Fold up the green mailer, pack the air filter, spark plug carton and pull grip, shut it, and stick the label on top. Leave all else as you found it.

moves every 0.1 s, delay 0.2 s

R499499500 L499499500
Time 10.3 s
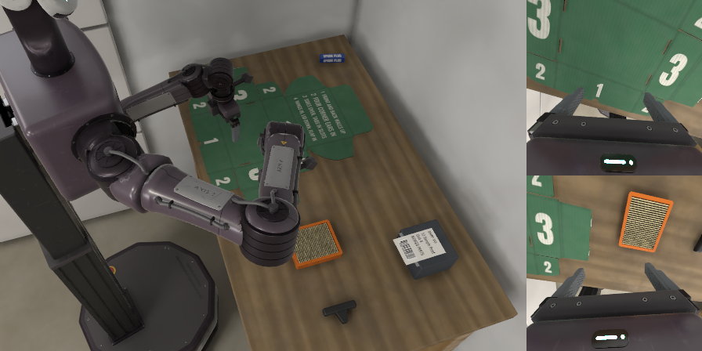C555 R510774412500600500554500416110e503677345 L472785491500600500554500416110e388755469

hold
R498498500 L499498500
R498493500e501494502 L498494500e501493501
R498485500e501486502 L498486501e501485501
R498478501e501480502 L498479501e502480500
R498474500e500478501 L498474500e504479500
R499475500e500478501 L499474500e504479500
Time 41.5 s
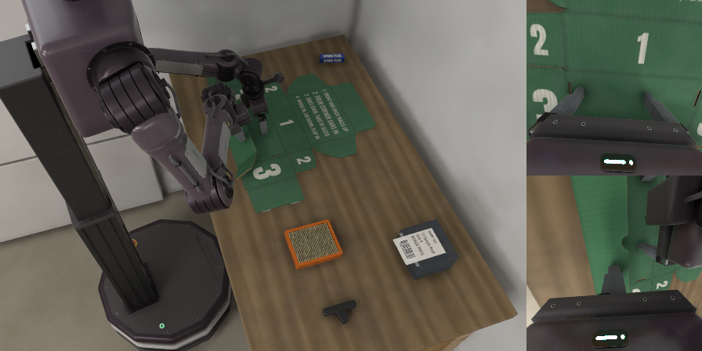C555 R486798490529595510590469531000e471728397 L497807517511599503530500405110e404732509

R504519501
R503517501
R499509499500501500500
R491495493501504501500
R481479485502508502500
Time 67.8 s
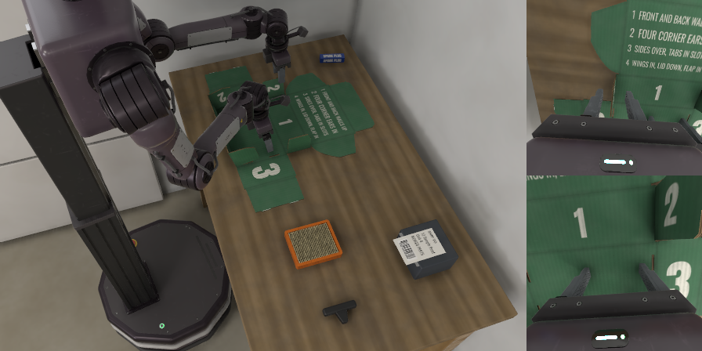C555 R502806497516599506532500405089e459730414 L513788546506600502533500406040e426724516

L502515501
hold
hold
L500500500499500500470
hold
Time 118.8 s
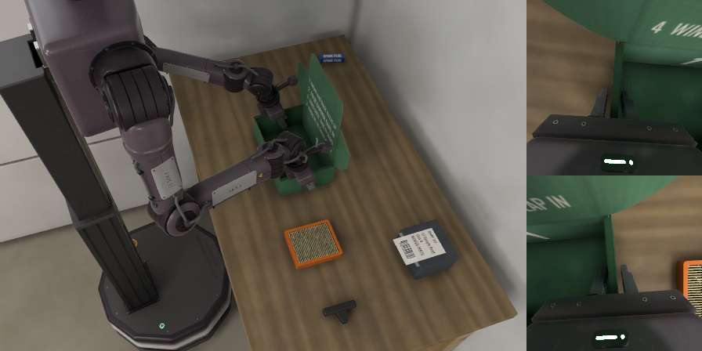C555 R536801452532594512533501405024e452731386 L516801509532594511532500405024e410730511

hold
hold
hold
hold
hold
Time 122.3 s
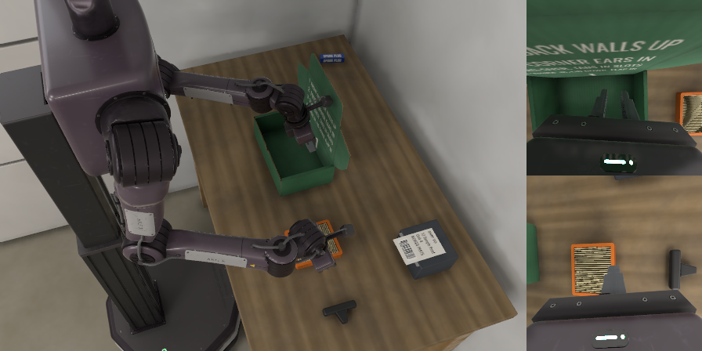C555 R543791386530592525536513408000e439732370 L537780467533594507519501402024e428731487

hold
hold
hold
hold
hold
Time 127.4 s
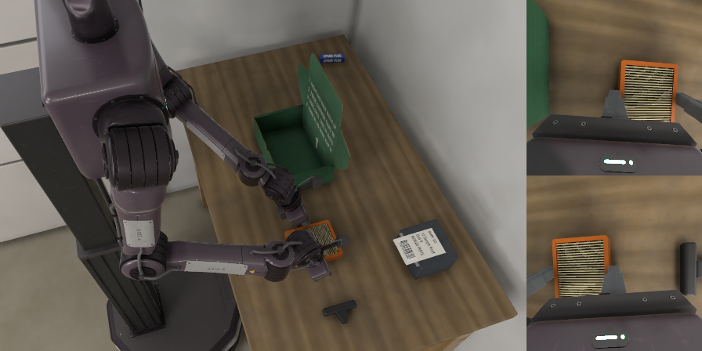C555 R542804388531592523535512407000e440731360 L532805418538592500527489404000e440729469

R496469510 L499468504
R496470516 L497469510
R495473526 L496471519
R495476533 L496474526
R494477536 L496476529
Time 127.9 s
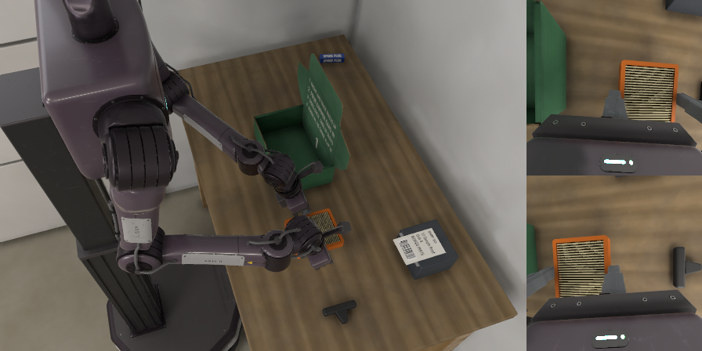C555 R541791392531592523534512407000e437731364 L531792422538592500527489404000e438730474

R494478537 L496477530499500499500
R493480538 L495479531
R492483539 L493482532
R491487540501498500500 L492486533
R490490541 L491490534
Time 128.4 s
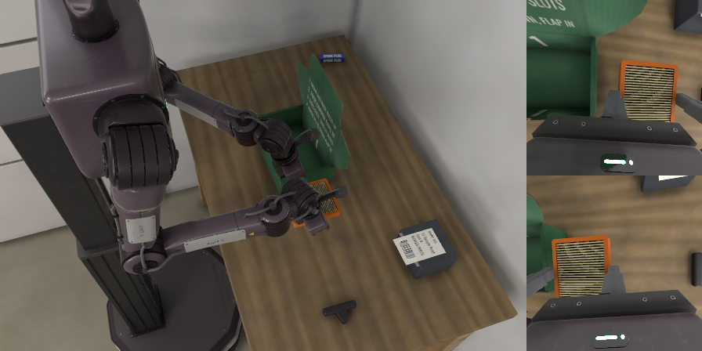C555 R539780410531592523534511407000e438732364 L529780440539592500527489404000e429731482

R488494542 L489494535
R487497542 L488497535
R487499542 L488498535
R487499542 L489498535
R487499541 L489498535
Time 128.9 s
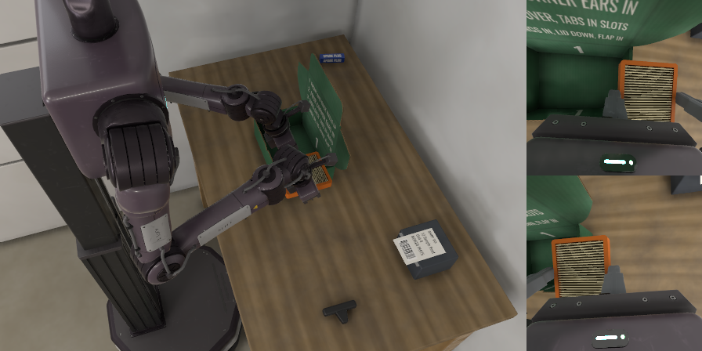C555 R534777430531592523535511407000e447732359 L523777460539592500527489404000e416732484

R487498541 L489498534499500500500
R486498541 L488499534
R486498542 L488499535
R487498542502498500500 L489499535
R488498538 L490499532500500499500
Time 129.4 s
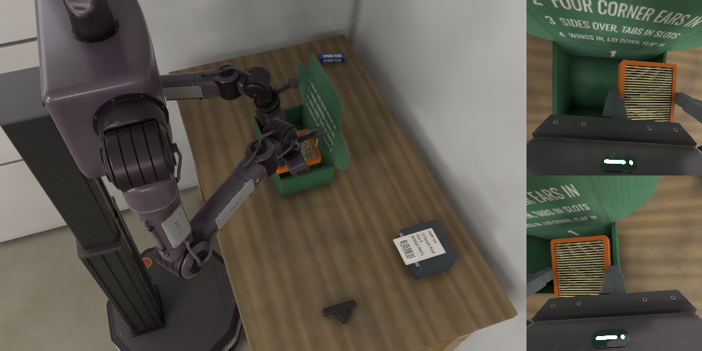C555 R527777450531592523535511407000e459732362 L517777481538592500528488405000e406732477

R491498525 L493499518
L497499504
hold
hold
hold
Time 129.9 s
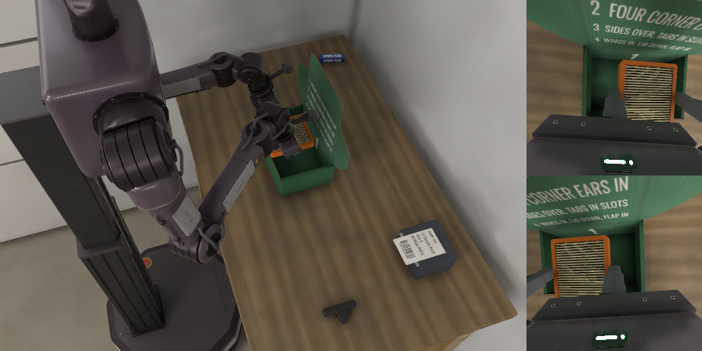C555 R524777463531592523536511407000e465731369 L513777493539592501528489405000e405732470

hold
R498498504
hold
hold
hold
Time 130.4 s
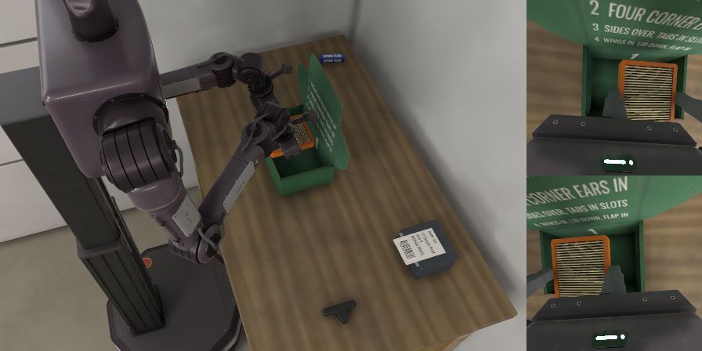C555 R524777462531592523536512408000e465731369 L513777493539592501528489405000e405732470

hold
hold
hold
hold
R510507508 L512508501e514502507
R520518512 L522519505e523503514
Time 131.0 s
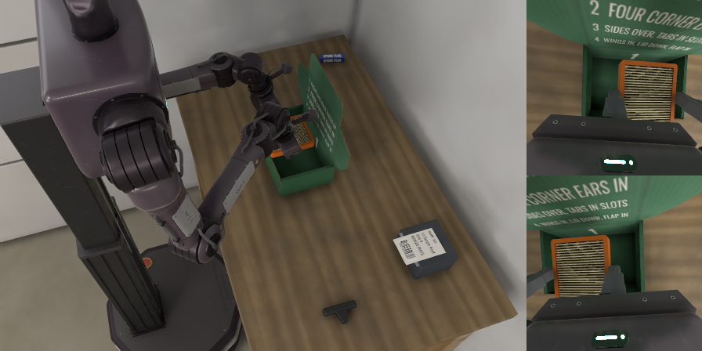C555 R524777462531592523536512408000e465731369 L513777493539592501528489405000e405732470

R515530510 L517530504e516502514
R504538506 L507538500e506500512
R498539503 L500540497e502500511
R496536502 L498537495
R496528502 L498529495
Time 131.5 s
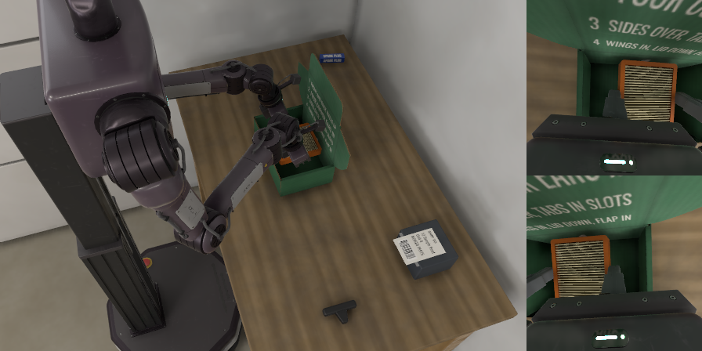C555 R531792465530592523536512407000e467731375 L520792496539592500528489405000e411733476

R498517502 L500518496
R499507500 L500508500
R500503497 L499504502
R501504494 L498504505
R502504492 L497504507
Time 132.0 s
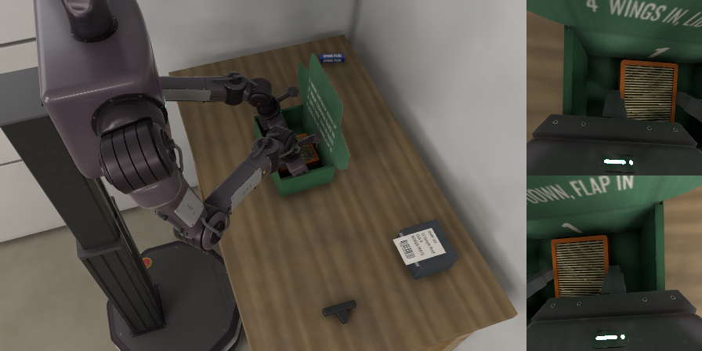C555 R530802465531592524537512408000e467730377 L519802495539592501528489405000e411732480

hold
L498504503
hold
hold
hold
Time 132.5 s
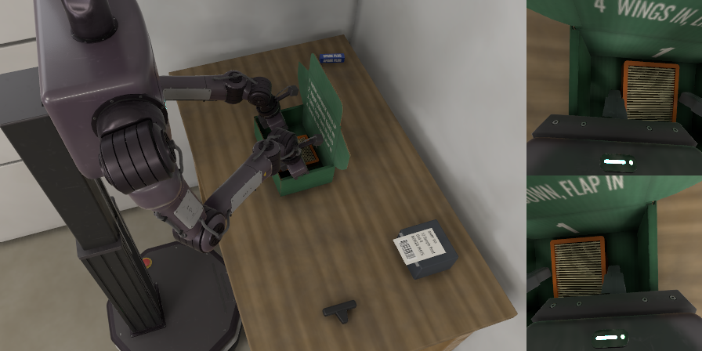C555 R530802463531592524536511408000e467731376 L519803497538592501528490405000e412732480

hold
hold
hold
hold
hold
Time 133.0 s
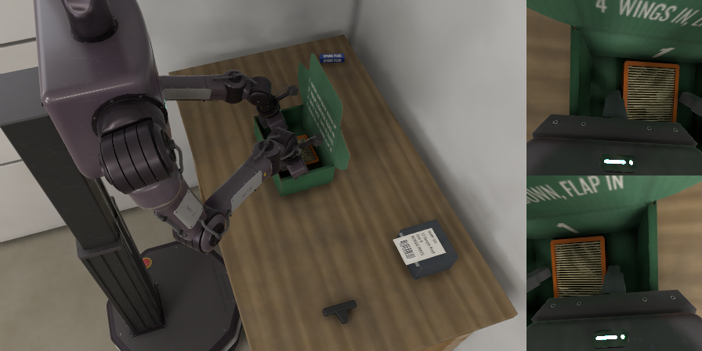C555 R530802463531592524536512408000e467731376 L519803497538592501528490405000e412732480

hold
hold
hold
hold
hold
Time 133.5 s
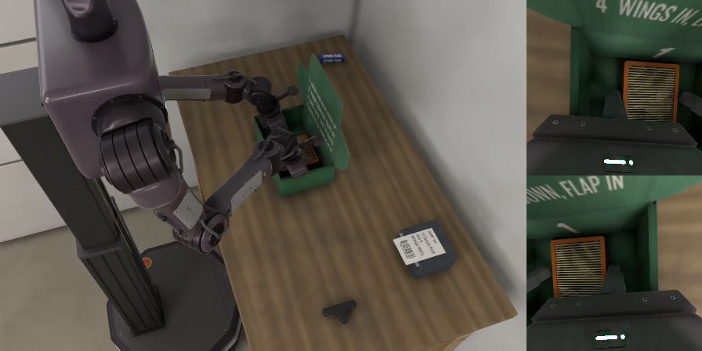C555 R530802463531592524536512408000e467731376 L519803497538592501528489405000e412732480

hold
hold
hold
hold
hold
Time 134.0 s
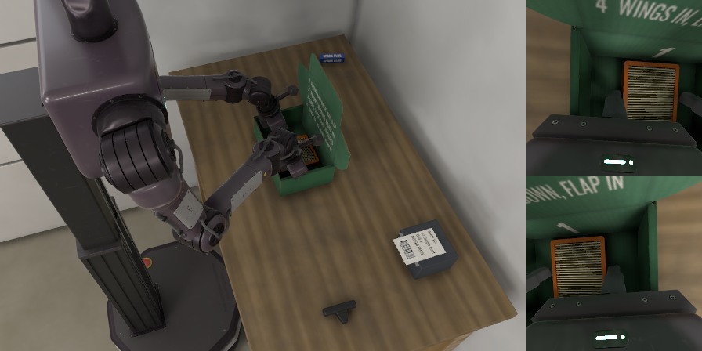C555 R530802463531592524536512408000e467731376 L519803497538592501528489405000e412732480

hold
hold
hold
hold
hold
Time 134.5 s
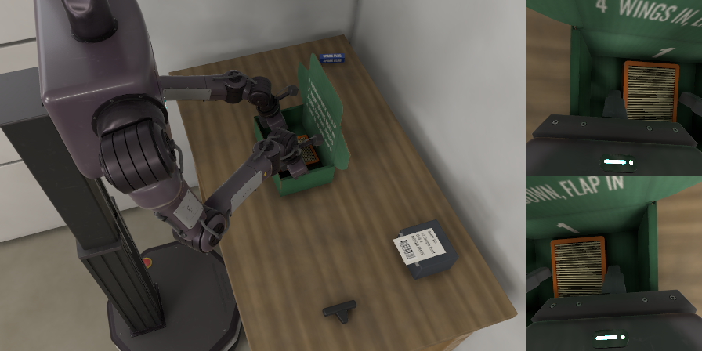C555 R530802463531592524536512408000e467731376 L519803497538592501528489405000e412732480

hold
hold
hold
hold
hold
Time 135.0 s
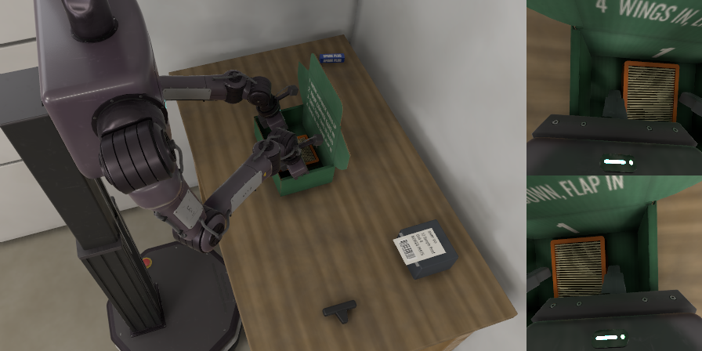C555 R530802463531592524536512408000e467731376 L519803497538592501528489405000e412732480

hold
hold
hold
hold
hold
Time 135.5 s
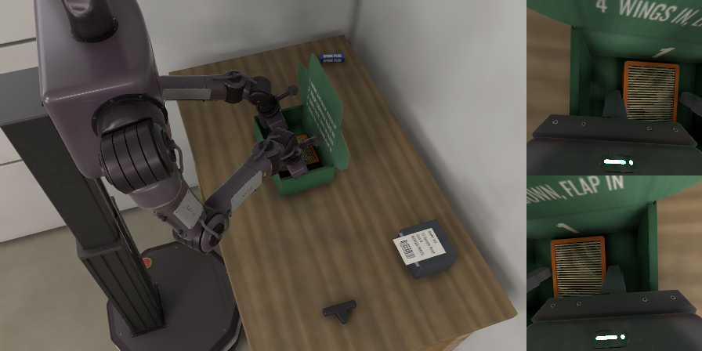C555 R530802463531592524536512408000e467731376 L519803497538592501528489405000e412732480

hold
hold
hold
hold
R500482498 L499499501
R500462498 L499495501
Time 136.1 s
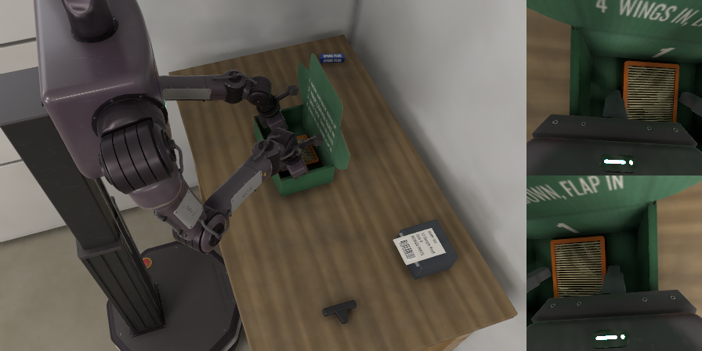C555 R530802463531592524536512408000e467731376 L519803497538592501528489405000e412732480

R500452499 L499491500
R500454496500500500510 L499489499
R502466483499500500508 L499489499
R505481468499501500514 L499490499
R508495456499501501500 L499490499
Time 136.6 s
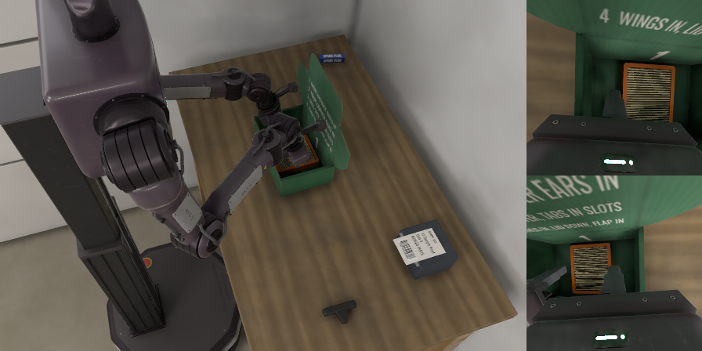C555 R531784463530592524537512408000e466731372 L519800498539592500528488405000e411733479

R509503450498501501522 L499490499
R509507448498501501500 L499490499
R509507448498502501522 L500490499
R509507449498502501500e483499490 L499490499
R509506450497501501508 L500490500
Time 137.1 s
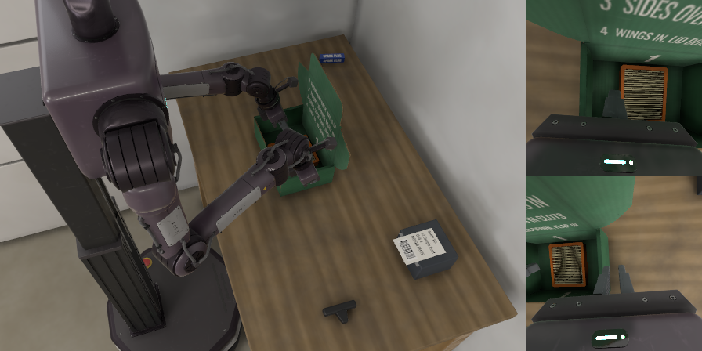C555 R535781443530593522535510407015e456732363 L519795498539592500528488405000e410733477

R509506449497501501500 L500490500
R509507449498501501508 L500490500
R508507449498501501500 L499490500
R508506450498502501508 L498490499
R509506450498502501500 L499490499
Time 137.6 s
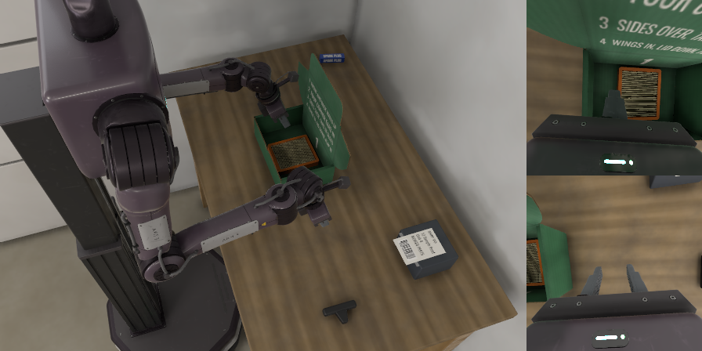C555 R541785412528595517533507406046e446732360 L519789497539592500528488405000e411732476

R509506449497501501508 L499490500
R509506449497501501500 L500490500
R509506449498502501508 L500490500
R509506450498502501500 L499490500
R509506450498501501508 L499490500
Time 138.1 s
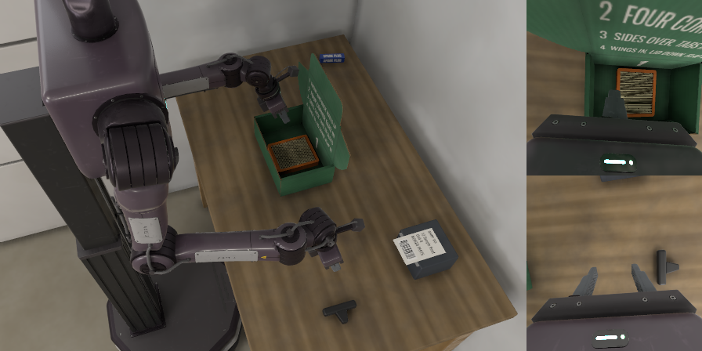C555 R547789384526596512530504405062e445732363 L519784497539592500528488405000e411732474

R509505449497501501500 L499490500
R508505453 L499491500
R505502471 L499494500
R501500491499501500500
hold
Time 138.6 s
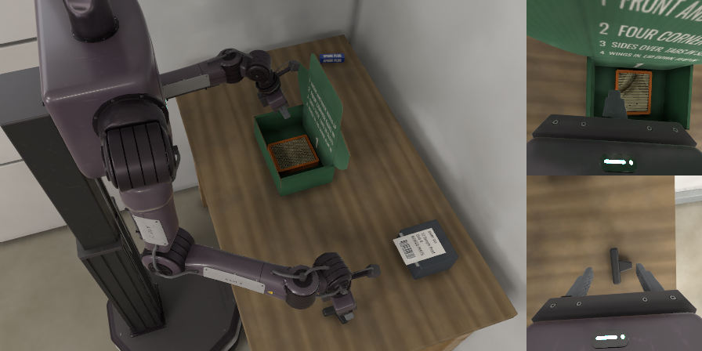C555 R552792356525597508528501404078e453732362 L519779497539592500528488405000e412732472

hold
hold
hold
L500500499
hold
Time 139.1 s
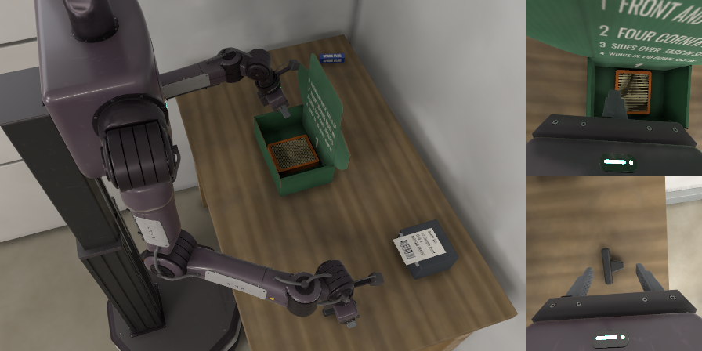C555 R553793354525597507527500404078e453732361 L519778497539592500528488405000e412732472

hold
hold
hold
hold
hold
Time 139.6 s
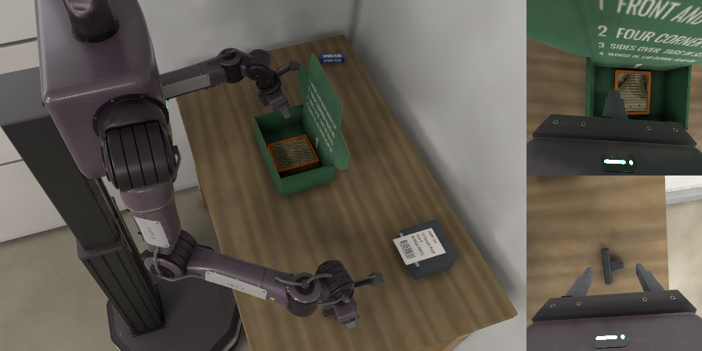C555 R553793354525597507527500404078e453732361 L519779497539592500528488405000e412732472

hold
hold
hold
hold
R499515501500499500496
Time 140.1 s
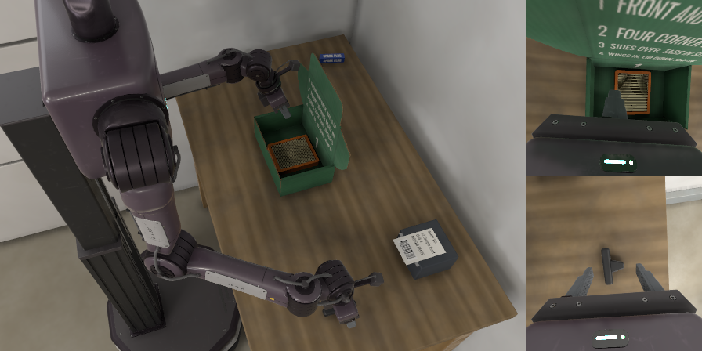C555 R553793354525597507527500404078e453732361 L519779497539592500528488405000e412732472

R499531502500498500500
R498532500
R499523499
R499512500
L499500501
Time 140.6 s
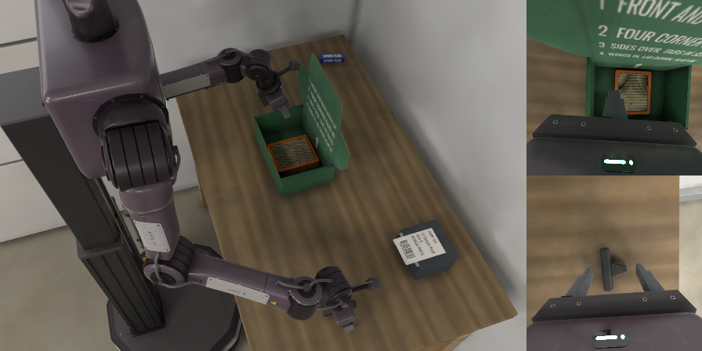C555 R553803354524597508529500404078e453732356 L519779497539592500528488405000e412732472

R499499501
R499499500500500499494
R499499500
R499499500500500500494
hold
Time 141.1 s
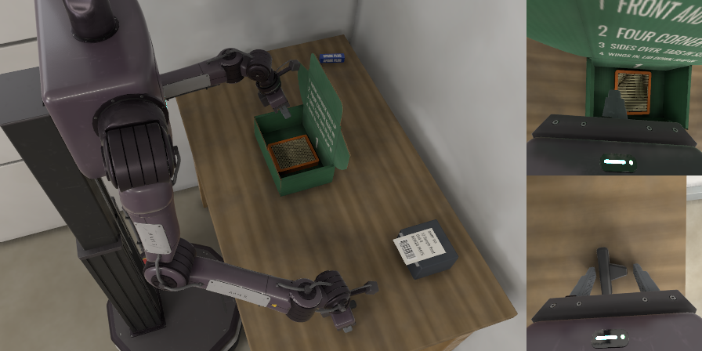C555 R553806354525597508529500404068e454731355 L519779497539592500528488405000e412732472

R499499501500500500494
hold
R499499500500500500494
hold
R499499500500500500494
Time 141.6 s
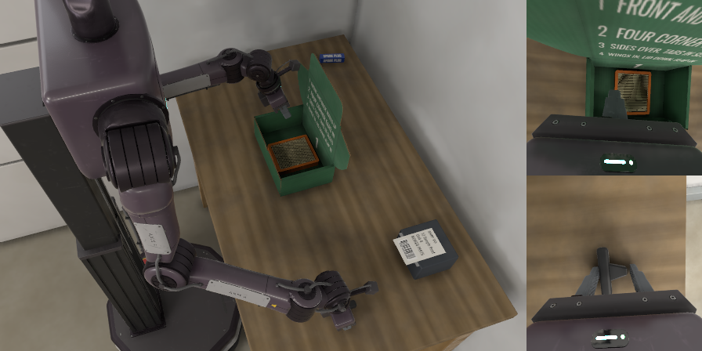C555 R553806354525597508529500404056e454731355 L519779497539592500528488405000e412732472

hold
hold
hold
R499499501500500500504
hold
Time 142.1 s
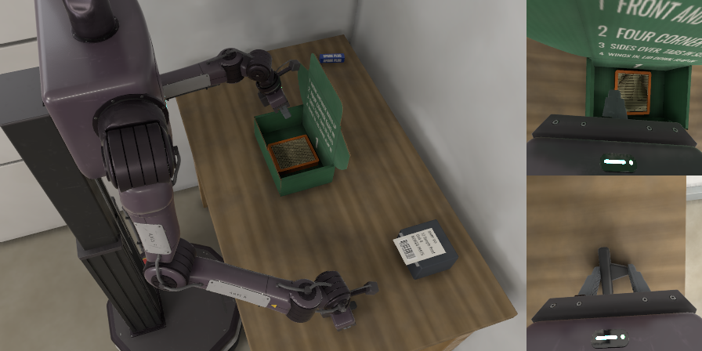C555 R553806354525597508529500404049e454731355 L519779497539592500528488405000e412732472

R500499502
hold
hold
hold
hold
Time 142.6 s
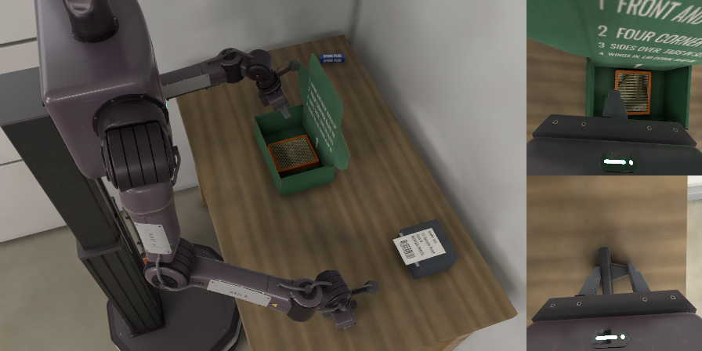C555 R553806355524597508529500404049e454731355 L519779497539592500528488405000e412732472

hold
hold
hold
hold
R499486500 L495499502500500501500
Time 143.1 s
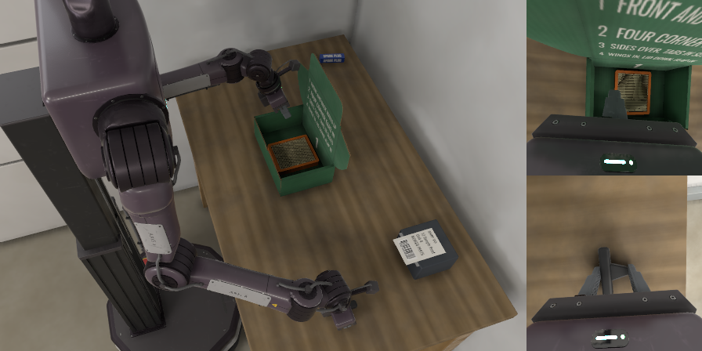C555 R553806355524597508529500404049e454731355 L519779497539592500528488405000e412732472

R497473501 L490498503501499501500
R490469507 L488498504502499501500
R481472515 L488498505
R471478523 L488498505501500501500
R463484529500499500500 L489498504502500501500
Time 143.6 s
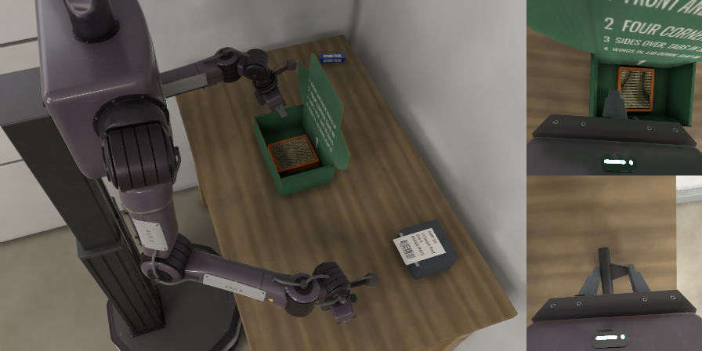C555 R550796356525597508529500404049e451732359 L516778498538593502529491405000e410732472

R460487532 L489498504502499501500
R460487532 L489499504501499501500
R460487532 L489498504502500501500
R460487531 L489498503502500501500
R460487531500499500500 L489499503502499501500
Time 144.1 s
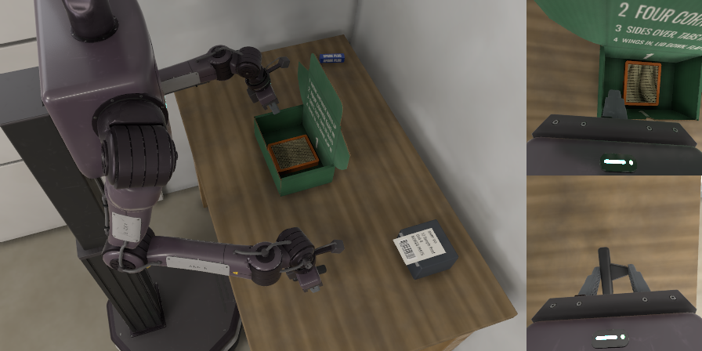C555 R530787372525597508530500405049e432730363 L510777501536593505530494405000e406732472

R460487531 L489498503501499501500
R461487531 L489498503501500502500
R461487532 L490498503502500501500
R460487533 L490498504502500501500
R462488530 L490499503501499501500
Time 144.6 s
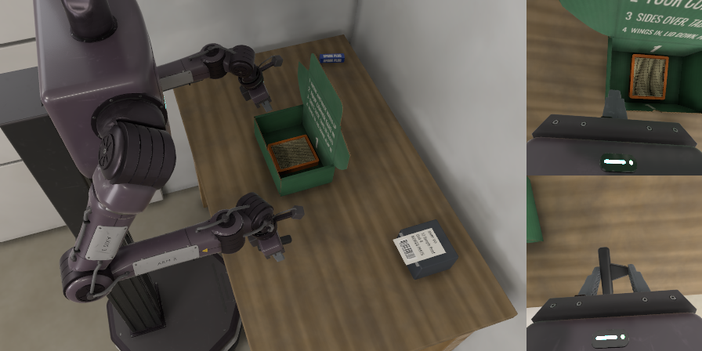C555 R511781388525597508530500405049e417720344 L505777502534594508530497405000e401731473

R476493517 L494499502501499501500
R491498506
hold
R499500500500499500500
hold
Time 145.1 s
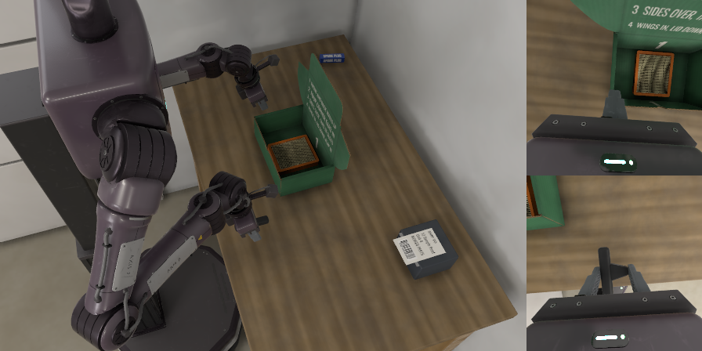C555 R496776399524597508531500405049e432713320 L502776504532594510531500405000e398730474

hold
hold
hold
hold
R499500499
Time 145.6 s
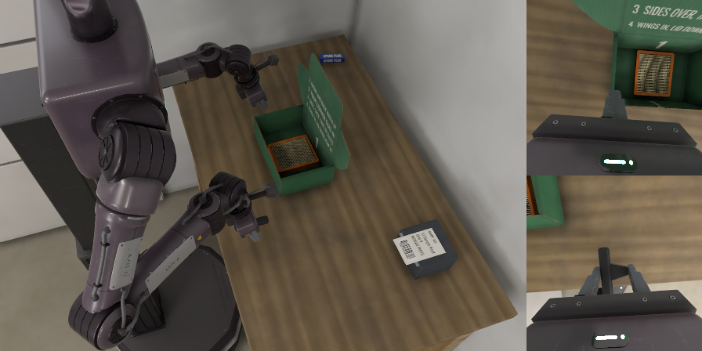C555 R496776399524597508531500405049e431713321 L501776504532594510531500405000e398730474

hold
hold
hold
hold
B501501500
B506506500
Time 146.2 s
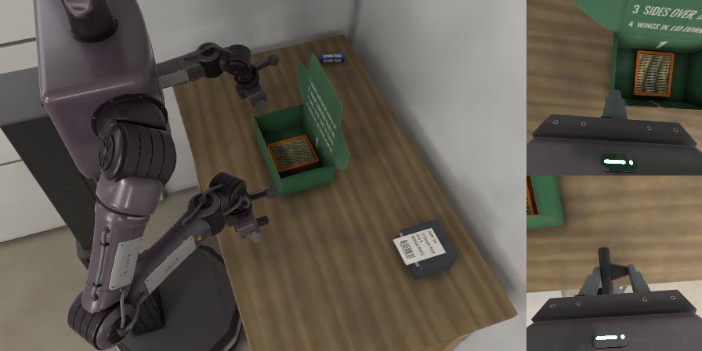C555 R496776399524597508531500405049e431713321 L501776504532594510531500405000e398730474

B515514500
B525524500
B533533500
B539539500
B542542500
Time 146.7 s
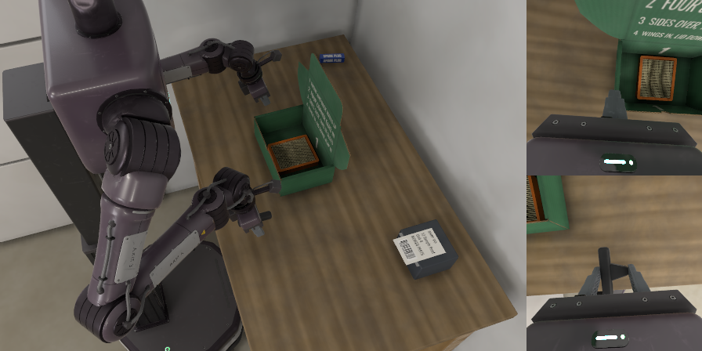C555 R499776405525596509531501405049e435713328 L504775509532594511531500405000e402730482

B543542500
B540540500
B536535500
R498499497 L497498497 B529529500
B521521500
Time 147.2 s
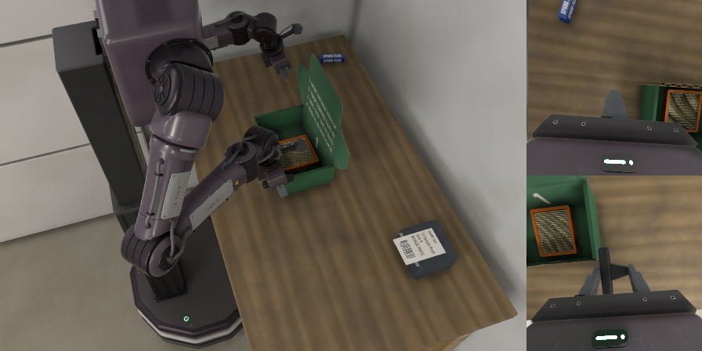C555 R515776435524597508531500405049e449713357 L520777540532594510531500405000e416730510

B512512500
hold
hold
hold
hold
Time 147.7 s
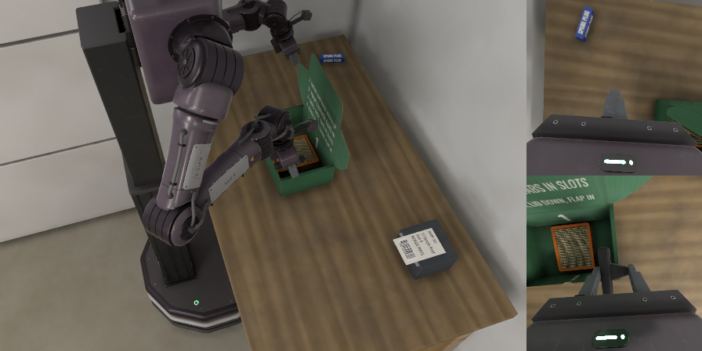C555 R521776448524597508531500405049e456712369 L526777553532594510531499405000e422730523

hold
hold
hold
hold
hold
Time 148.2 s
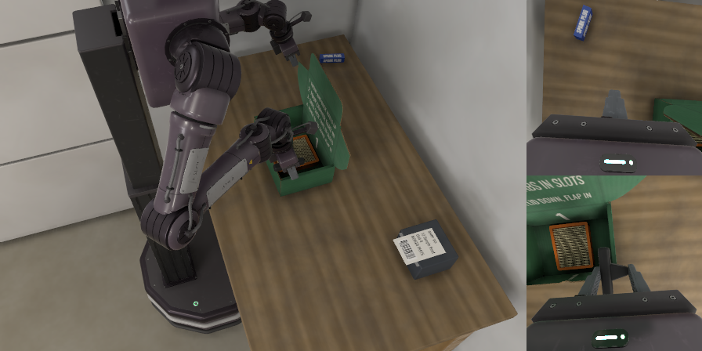C555 R521776447524597508531500405049e455713369 L526776551532594510531500405000e423730522

hold
hold
R501502522
R503505542500499500500
R505506548
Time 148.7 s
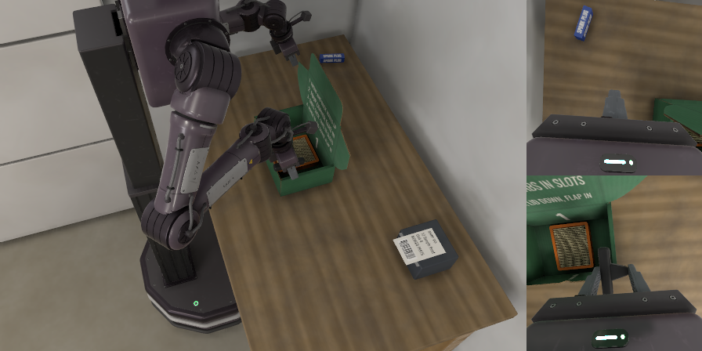C555 R521776447524597508531500405049e455713369 L526776551532594510531500405000e423730522

R503505547
R501502529
hold
R497499500
hold
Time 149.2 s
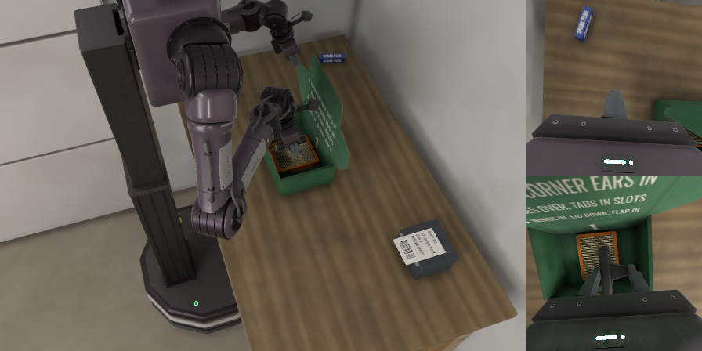C555 R523779468524597508532500405049e477723379 L526776552532594510531500405000e423730522

hold
hold
hold
hold
hold
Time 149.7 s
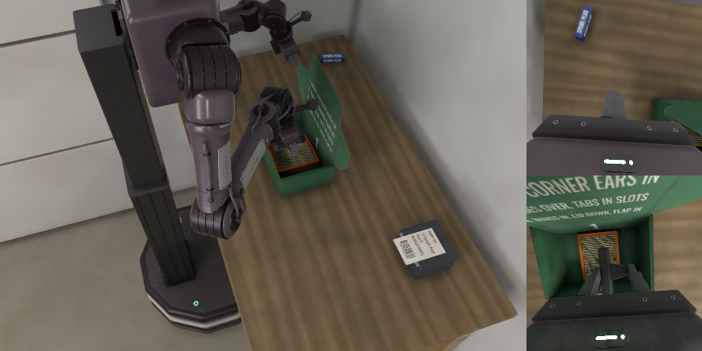C555 R522779468524597509532500405049e477723379 L526776551532594510531500405000e423730522

hold
hold
R509507505500499500500
R518517509
R513526507
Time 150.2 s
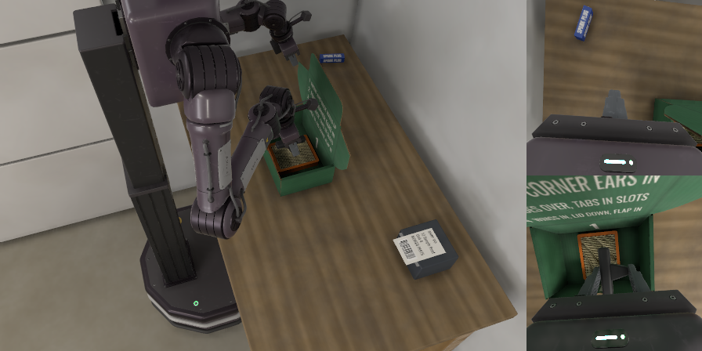C555 R522779468524597508532500405049e477723379 L526776551532594510531500405000e423730522

R505531503
R500532500
R499529499
R498522499
R498514500500500499511
